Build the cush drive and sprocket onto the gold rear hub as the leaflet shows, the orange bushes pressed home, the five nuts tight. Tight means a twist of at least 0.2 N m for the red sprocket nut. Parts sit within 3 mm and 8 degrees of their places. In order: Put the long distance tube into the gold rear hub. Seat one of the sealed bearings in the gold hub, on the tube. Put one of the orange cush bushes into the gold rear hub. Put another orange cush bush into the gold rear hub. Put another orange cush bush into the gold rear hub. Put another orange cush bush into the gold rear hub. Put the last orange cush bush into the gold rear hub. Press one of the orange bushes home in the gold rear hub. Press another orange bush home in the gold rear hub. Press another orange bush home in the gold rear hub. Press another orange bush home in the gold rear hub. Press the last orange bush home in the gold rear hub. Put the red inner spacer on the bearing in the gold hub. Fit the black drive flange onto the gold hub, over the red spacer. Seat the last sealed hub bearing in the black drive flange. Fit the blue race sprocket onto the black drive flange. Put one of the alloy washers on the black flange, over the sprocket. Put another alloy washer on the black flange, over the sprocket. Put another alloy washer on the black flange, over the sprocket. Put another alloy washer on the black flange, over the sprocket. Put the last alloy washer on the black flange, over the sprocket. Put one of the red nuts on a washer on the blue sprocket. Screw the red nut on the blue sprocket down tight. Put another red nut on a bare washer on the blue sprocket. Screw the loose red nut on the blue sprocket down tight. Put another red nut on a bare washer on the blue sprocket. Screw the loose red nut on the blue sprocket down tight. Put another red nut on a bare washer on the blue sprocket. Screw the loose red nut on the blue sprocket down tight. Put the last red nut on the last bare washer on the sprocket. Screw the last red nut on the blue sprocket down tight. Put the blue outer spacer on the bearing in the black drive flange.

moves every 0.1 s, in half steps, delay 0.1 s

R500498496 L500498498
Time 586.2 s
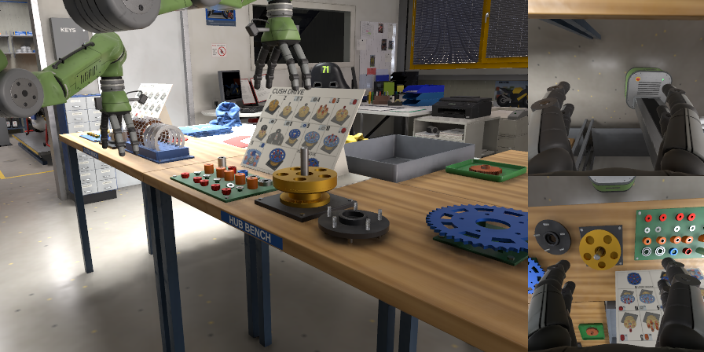C515 R509509509499600500442500581126t518426647i518574647m482574647r482426647e467462445 L400548533500600500558500419126t518574647i518426647m482426647r482574647e370508465

Rt500498499i500503499m500503499r500497499
Rt500490495i500510495m500510495r500490495
Rt500481488i500520489m500520489r500480489
Rt500477483i500524484m500524484r500476484
Rt500482485i500520486m500520486r500480486
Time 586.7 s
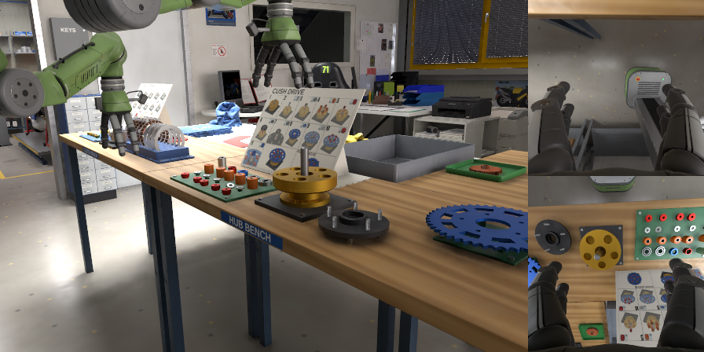C515 R509509509499600500442500581126t518409636i518590638m482590638r482410638e467462445 L400548533500600500558500419126t518574647i518426647m482426647r482574647e370508465

hold
hold
hold
R496498496 L502496498t500499500i500501500m500501500r500499500
R488490488t500506505i500493504m500493504r500507504 L514486508t500494500i500506500m500506500r500494500
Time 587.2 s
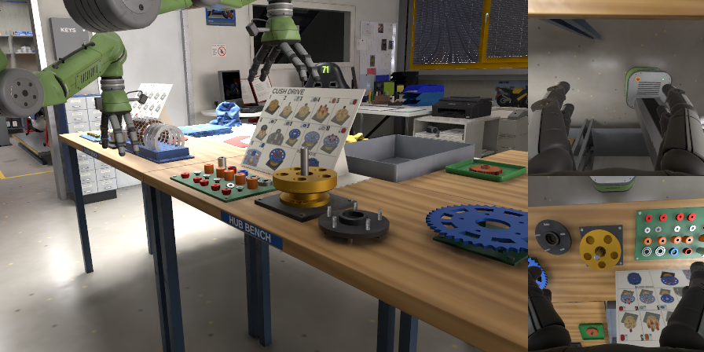C515 R509509509499600500442500581126t518399627i518602629m482602629r482398629e467462445 L400548533500600500558500419126t518574647i518426647m482426647r482574647e370508465

R478482480t500512510i500487508m500487508r500513508 L528474518t500488500i500512500m500512500r500488500
R468474474t500512510 L536468524t500489500i500512500m500512500r500488500
R464472470 L538466526t500491500i500511500m500511500r500489500
R468474472t500508504i500489505m500489505r500511505 L530472520t500494500i500511500m500511500r500489500
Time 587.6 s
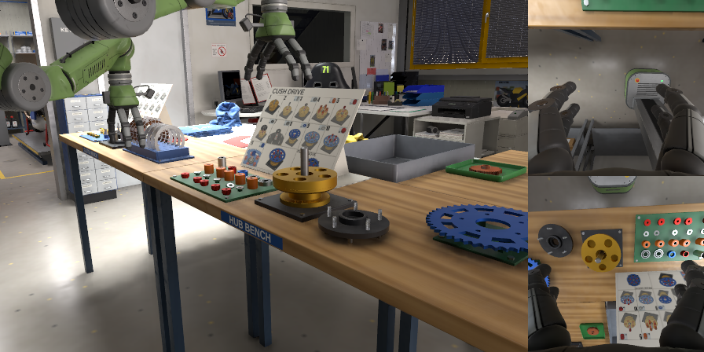C515 R504505505500600500442500581126t518410636i518591636m482591636r482409636e463462441 L406543538500600500558500419108t518562647i518438647m482438647r482562647e374503473

R472478476t500501501i500497502m500497502r500503502 L520480512t500495500i500511500m500511500r500489500
R480482482t500503501i500495503m500495503r500505503 L510488504t500495500i500511500m500511500r500489500
R486488486t500511505i500482507m500482507r500518507 Lt500493500i500511500m500511500r500489500
R492492492t500499500i500501500m500501500r500499500 L500498498t500492500i500511500m500511500r500489500
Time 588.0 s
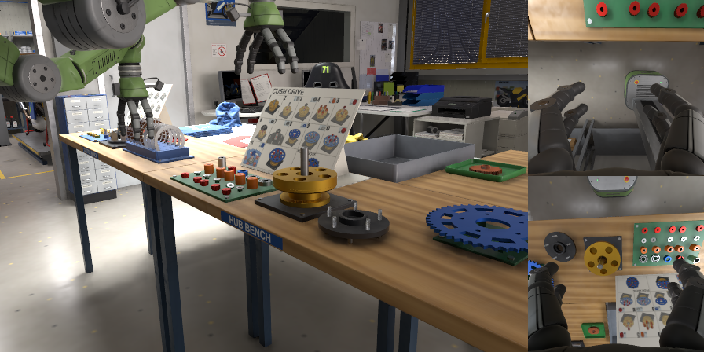C515 R498501502500600500442500581126t518414639i518585639m482585639r482415639e460461438 L410540541500600500558500419088t518555647i518451647m482451647r482549647e376501476

R496496496500500500500t500508504i500487505m500487505r500513505 Lt500492500i500511500m500511500r500489500
Rt500500502i500504500m500504500r500496500 Lt500491500i500512500m500512500r500488500
R500500496t500498499i500506498m500506498r500494498 Lt500491500i500512500m500512500r500488500
Rt500494497 Lt500491500i500512500m500512500r500488500
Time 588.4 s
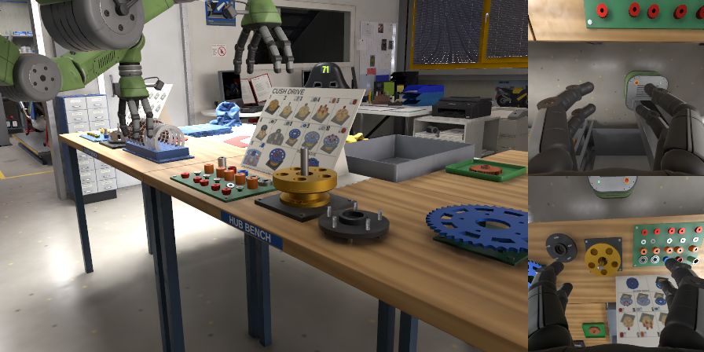C515 R498501501500600500442500581126t518421643i518577644m482577644r482423644e459461438 L410540541500600500558500419065t518545647i518464647m482464647r482536647e376501476

Lt500490500i500506500m500506500r500494500
R498498494 L498498496t500488500i500505500m500505500r500495500
R498498492i500501499m500501499r500499499 L498498494t500491500i500501500m500501500r500499500
Lt500494498i500512497m500512497r500488497
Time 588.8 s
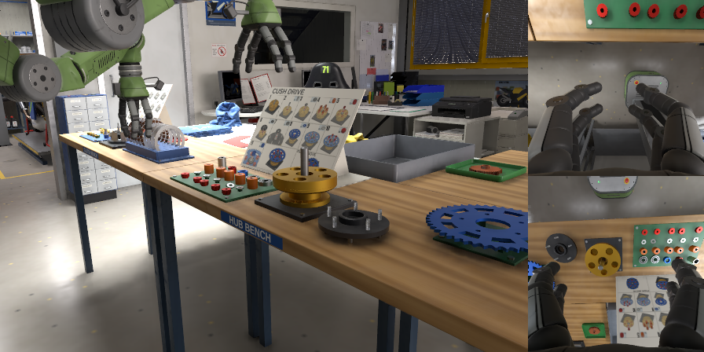C515 R498501501500600500442500581126t518415640i518585641m482585641r482415640e459461437 L410540541500600500558500419043t518532647i518473647m482473647r482527647e376501475

Lt500498500i500501500m500501500r500499500
Lt500494499i500507498m500507498r500493498
Lt500498501i500495501m500495501r500505501
B502498502
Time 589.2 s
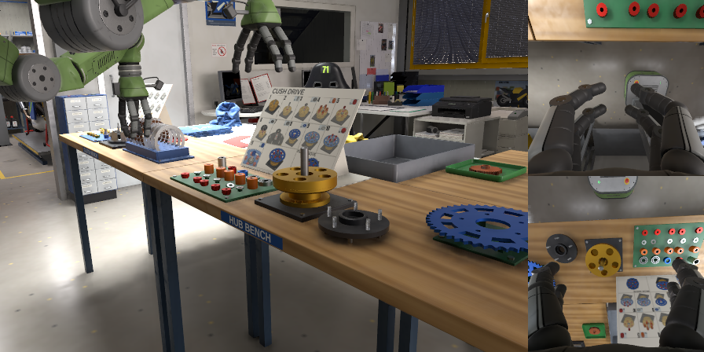C515 R498501501500600500442500581126t518415640i518585640m482585640r482415640e459461437 L410540540500600500558500419031t518526646i518478646m482478646r482522646e376501475

B511493509
B523486519
R508502498500500500500 B535479528
B542475533
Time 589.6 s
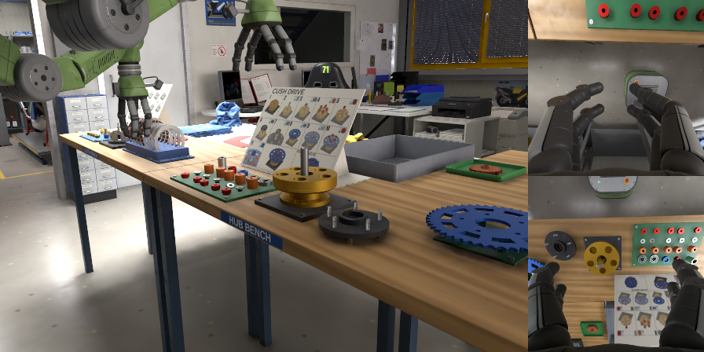C515 R500500505501600500439500579126t518415640i518585640m482585640r482415640e468461442 L411539541501600500561500421036t518526647i518474647m482474647r482526647e383501476

B546473536
B544473535
B539476531
B529482524
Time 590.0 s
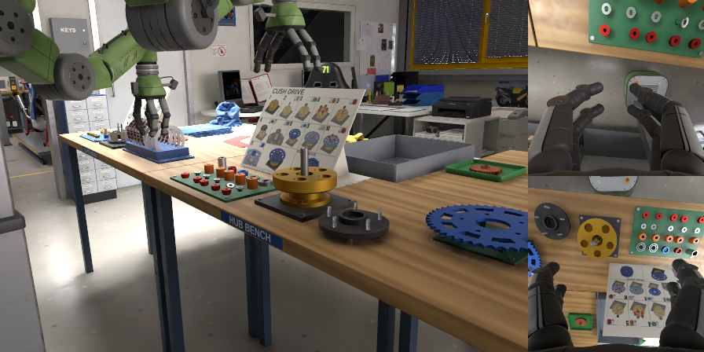C515 R515502520499600500431500572126t518415640i518585640m482585640r482415640e487461453 L423540547499600500569500428036t518526647i518474647m482474647r482526647e398501478

B517490515
hold
hold
hold
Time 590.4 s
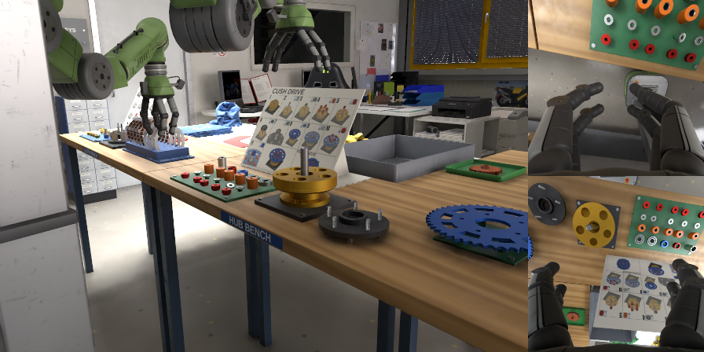C515 R517501525500600500428500570126t518415640i518585640m482585640r482415640e490461455 L424540548500600500572500431036t518526647i518474647m482474647r482526647e401501478

hold
hold
hold
hold
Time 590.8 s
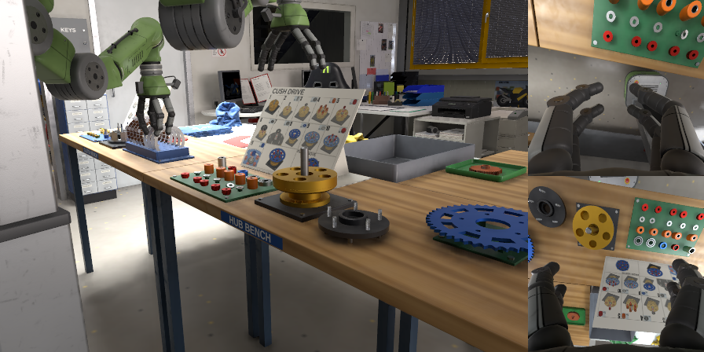C515 R516501525500600500428500570126t518415640i518585640m482585640r482415640e491461456 L423540548500600500572500431036t518526647i518474647m482474647r482526647e401501478

hold
R494496494
hold
R502500490 L502500502500504500500
